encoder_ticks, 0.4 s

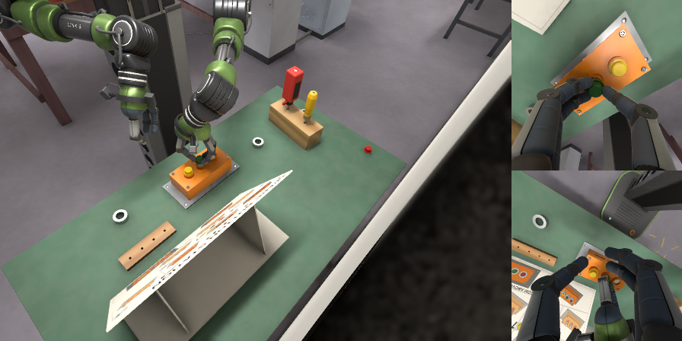R joints -22 -44 139 -39 -86 -103, 222 -239 1031, 0 0 -100, -57 82 0, 24, tips 0 -21 145, 12 20 147, -12 20 147. L joints -50 8 85 38 -90 96, 317 -155 947, 2 3 -100, -71 -71 -3, 13, tips 0 16 145, 12 -14 147, -12 -15 146. Torso joints 816. Base. Camera 777 -469 1604, -38 48 -79, 73 68 6
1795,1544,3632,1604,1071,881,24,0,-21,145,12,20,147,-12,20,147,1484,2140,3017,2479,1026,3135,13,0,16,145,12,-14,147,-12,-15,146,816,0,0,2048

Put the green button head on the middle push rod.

1795,1544,3632,1604,1071,881,24,0,-20,145,12,19,147,-12,21,147,1487,2138,3007,2482,1033,3127,0,0,12,145,12,-9,145,-12,-12,146,816,0,0,2048
